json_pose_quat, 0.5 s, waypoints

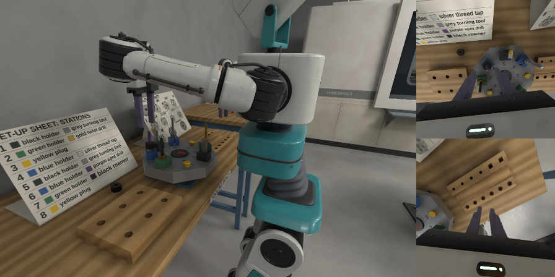R 361 -361 193, 0 0 -100, -58 -81 0, 24. L 510 79 242, 1 -1 -100, 9 -100 1, 56. Base. Camera -45 691 472, 40 -85 -35, -90 -43 2
{"right": {"position": [0.361, -0.361, 0.193], "rotation": [0.000, -0.952, 0.307, -0.001], "gripper": 0.024}, "left": {"position": [0.510, 0.079, 0.242], "rotation": [0.003, 0.999, 0.044, 0.004], "gripper": 0.056}, "base": [0.000, 0.000, 0.000]}

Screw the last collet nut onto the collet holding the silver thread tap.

{"right": {"position": [0.361, -0.361, 0.194], "rotation": [0.004, -0.951, 0.309, -0.003]}, "left": {"position": [0.541, 0.166, 0.187], "rotation": [0.002, 0.924, 0.382, 0.000]}}
